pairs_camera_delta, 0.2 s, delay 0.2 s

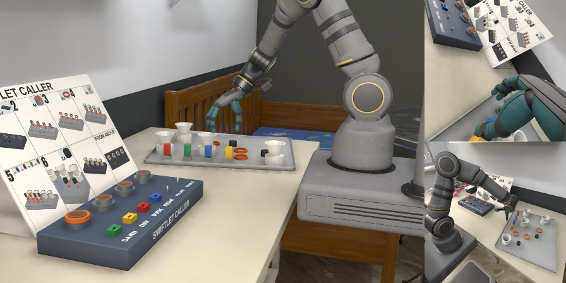R 36 -38 1302, -1 97 24, -98 4 -20, 56, tips 12 5 104, 20 74 106, 5 73 105. Base. Camera 395, 1 -97 -24

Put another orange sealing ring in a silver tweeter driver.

position x=+51 y=+36 z=+93 rotation rx=+0.2 ry=+0.1 rz=-0.2 grip=+1 thumb thumb_x=+0 thumb_y=+0 thumb_z=+0 index index_x=+0 index_y=+0 index_z=+0 middle middle_x=+0 middle_y=+0 middle_z=+0 | base forward=+0 left=+0 turn_left=+0.0
